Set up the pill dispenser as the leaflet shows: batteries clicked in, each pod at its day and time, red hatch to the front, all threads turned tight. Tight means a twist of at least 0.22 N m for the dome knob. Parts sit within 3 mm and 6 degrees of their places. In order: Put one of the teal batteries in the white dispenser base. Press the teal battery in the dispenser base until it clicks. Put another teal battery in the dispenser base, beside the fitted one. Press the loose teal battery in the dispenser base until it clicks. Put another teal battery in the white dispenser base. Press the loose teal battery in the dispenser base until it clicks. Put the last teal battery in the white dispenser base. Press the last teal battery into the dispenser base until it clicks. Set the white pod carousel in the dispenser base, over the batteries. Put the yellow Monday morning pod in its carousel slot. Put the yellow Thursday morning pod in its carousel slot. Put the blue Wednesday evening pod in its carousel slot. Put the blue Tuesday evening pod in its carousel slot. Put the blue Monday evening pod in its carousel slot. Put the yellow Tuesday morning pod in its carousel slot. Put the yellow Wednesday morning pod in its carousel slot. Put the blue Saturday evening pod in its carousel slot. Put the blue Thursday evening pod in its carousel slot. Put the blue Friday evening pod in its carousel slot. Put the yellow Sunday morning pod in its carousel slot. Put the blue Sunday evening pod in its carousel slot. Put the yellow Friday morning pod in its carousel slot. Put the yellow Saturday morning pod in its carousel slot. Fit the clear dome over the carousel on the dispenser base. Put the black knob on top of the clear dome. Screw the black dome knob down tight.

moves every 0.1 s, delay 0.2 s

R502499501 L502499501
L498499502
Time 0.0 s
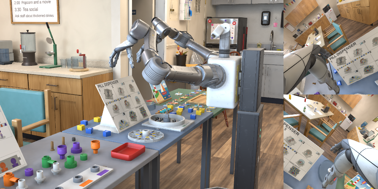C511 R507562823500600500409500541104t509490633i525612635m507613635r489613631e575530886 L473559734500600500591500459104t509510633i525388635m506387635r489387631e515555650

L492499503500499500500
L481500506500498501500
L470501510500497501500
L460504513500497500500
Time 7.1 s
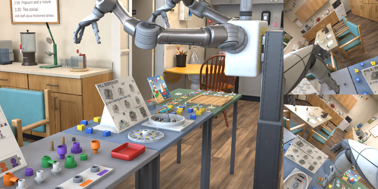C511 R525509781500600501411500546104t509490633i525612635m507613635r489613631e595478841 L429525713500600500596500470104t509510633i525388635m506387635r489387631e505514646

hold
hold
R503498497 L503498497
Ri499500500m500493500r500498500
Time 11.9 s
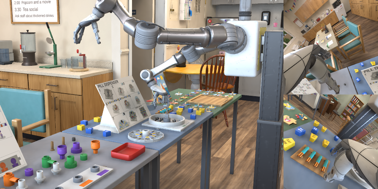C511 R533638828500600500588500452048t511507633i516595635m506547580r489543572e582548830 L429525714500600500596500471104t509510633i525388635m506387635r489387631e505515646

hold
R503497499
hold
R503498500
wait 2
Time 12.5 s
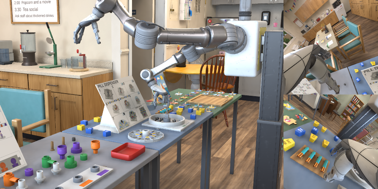C511 R533638828500600500588500452048t511507633i516595635m506547580r489543572e582548831 L429525714500600500596500471104t509510633i525388635m506387635r489387631e505515646

R502505499499501500500t500501500i500498500
R502512499t501505500i500495500
R502516500500501500500t501508500i500492500
R502516500t502510500i500490500
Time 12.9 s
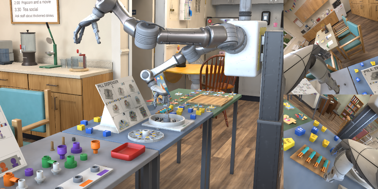C511 R533640828500600499587499451046t512508633i516593635m506547580r489543572e582550829 L429525714500600500596500471104t509510633i525388635m506387635r489387631e505515646

R502511500t502511501i500489500
R503507499t502509501i500495500
Ri500495500
Rt499499500r500500499
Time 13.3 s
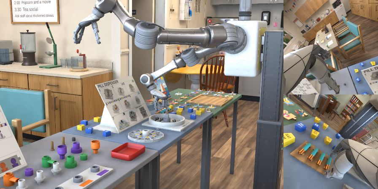C511 R533646828500600499587499451029t513519634i516582635m507547580r489543572e581555824 L429525714500600500596500471104t509510633i525388635m506387635r489387631e505515646

Rt500504498i501489498m500500497r500500497
Rt500512497i502483497
Rt501515497m500500496r500500497
R502497500t501519497i501483497m500500497r500500497
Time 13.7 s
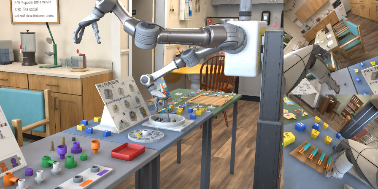C511 R533646828500600500587500451029t513518634i517579635m507547578r489543569e581555824 L429525714500600500596500471104t509510633i525388635m506387635r489387631e505515646

R502490500t501518497m500500497r500500497
R503482499t501518497m500500497r500500497
R503475498500501500500t501518497m500500497r500501497
R502473496500504500500t501518497m500500497r500501497
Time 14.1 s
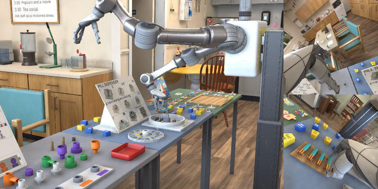C511 R533644828500600500587500451028t513518634i516579635m507547575r489543566e581554825 L428525714500600500596500471104t509510633i525388635m506387635r489387631e505515646

R499480485499513500500t501518497m500500497r500501497
R496490471499525500500t501518497m500500497r500501497
R493497458499537500500t501518497m500500497
R491499448499545500500t501518497m500501498r500501498e516507513
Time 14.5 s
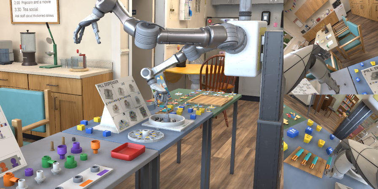C511 R532635824500600500580500440028t513518634i516579635m507547571r489545563e584547833 L429525714500600500596500471104t509510633i525388635m506387635r489387631e505515646

R490499444499549500500t501518497m500501498r500502499
R489499442499551501500t501518497m500501499
R489499443499550501500t501518497
R490499444498549502500t501518497
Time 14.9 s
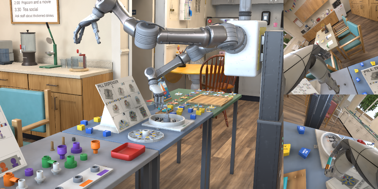C511 R527635802501600502526501404029t513518634i516579635m507548568r489546560e590548839 L429525714500600500596500471104t509510633i525388635m506387635r489387631e505514646

R491499452498542502500t501518497i503483497
R493499462498533502500t500518497
R497502477499519502500t500518497
R500506491499508501500t500518497
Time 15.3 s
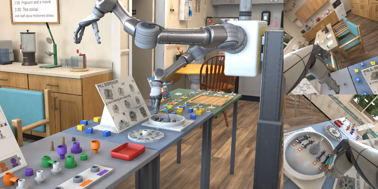C511 R522635781501600501462501407029t513518634i516579635m507548568r489547560e595547843 L429525714500600500596500471104t509510633i525388635m506387635r489387631e505514646

R501508498t500518497
R501508500t500518497
Rt500518497
R502501500t500518497
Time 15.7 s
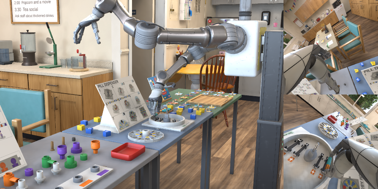C511 R522638776500600500451500413029t513518634i517579636m507548568r489547560e593546842 L429525714500600500596500471104t509510633i525388635m506387635r489387631e505514646

R502499500500500501500t500518497
Rt500518497
Rt500518497
R501499500t500518497
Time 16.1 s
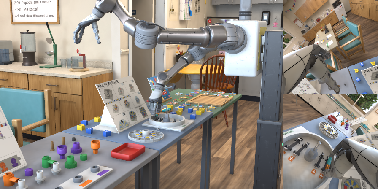C511 R522639776500600500451500413029t513518634i517579636m507548568r489547560e594547842 L429525714500600500596500471104t509510633i525388635m506387635r489387631e505514646

Rt500518497
Rt500518497
Rt501518497
Rt501518497
Rt501518497
R500500500500502500500t501518497
R500501500500503499500t501518497
R500503500t501518497
R501505500500502500500t501518497
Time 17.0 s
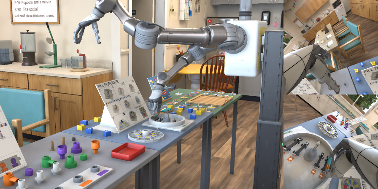C511 R521639776500600500450500414029t513518634i517579636m507548568r489547560e593547842 L429525714500600500596500471104t509510633i525388635m506387635r489387631e505514646

R501506500t501518497
R502504500t501518497
Rt501518497
R501500500t501518497
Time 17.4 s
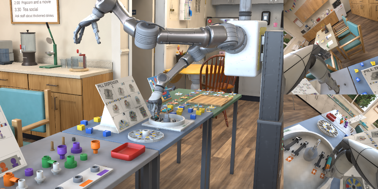C511 R521641776500600500448500415029t513518634i517579636m507548568r489547560e593548841 L429525714500600500596500471104t509510633i525388635m506387635r489387631e505514646

Rt501518497
Rt501518497
Rt501518497
Rt501518497
Rt501509499i501491499
R502498500t500501500i500499500
Rt500499500i500501500
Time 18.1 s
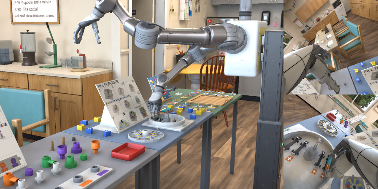C511 R521642776500600500448500415029t513518634i517579636m507548568r489547560e593549841 L429525714500600500596500471104t509510633i525388635m506387635r489387631e505514646

Rt500499500
R501496500t500499500i500501500
R501493500t500499500
R502491500t499496500i500505500m500500501
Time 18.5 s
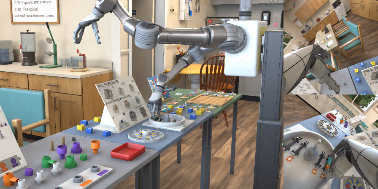C511 R521642776500600500448500415032t513517634i517581636m507548568r489547560e593549841 L429525714500600500596500471104t509510633i525388635m506387635r489387631e505514646

R502491500i500506500m500499506r500498505
R501493501t500498500
R501496501t500501500i499502500m500500507r500499506
Rm500500506r500499506
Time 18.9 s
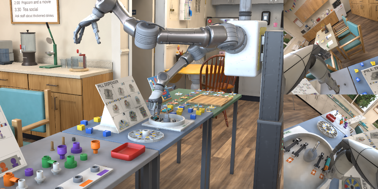C511 R521638776500600500448500415037t512513634i517586636m507547571r489546563e593546842 L429525714500600500596500471104t509510633i525388635m506387635r489387631e505514646

Rm500500506r500499505
Rt500501500r500498504
Rr500499502
hold
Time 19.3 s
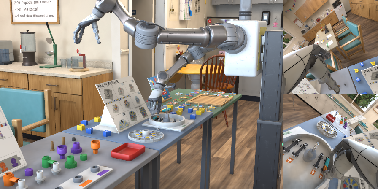C511 R521638777500600500448500415037t513514634i516587636m507547578r489544569e593545842 L429525714500600500596500471104t509510633i525388635m506387635r489387631e505514646

hold
R501500500
hold
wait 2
R502499500501500501500t500502500i500497499
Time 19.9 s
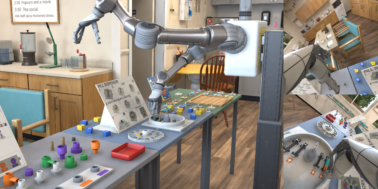C511 R521638776500600500448500415036t513515634i516587636m507547580r489543571e593546842 L429525714500600500596500471104t509510633i525388635m506387635r489387631e505514646

Rt501505500i500493499
Rt501508500i500490500
Rt501510500i500489500
Rt501509500i500494500
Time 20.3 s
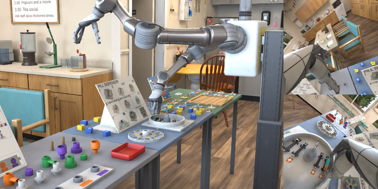C511 R521638776500600501448500415031t513518634i516582635m507547580r489543571e593545842 L429525714500600500596500471104t509510633i525388635m506387635r489387631e505514646

Rt501508500i500495500
R501500500t500502500i500496500
Rt500502500i500497500
R501501500t500507498i501492498m500500499r500500499
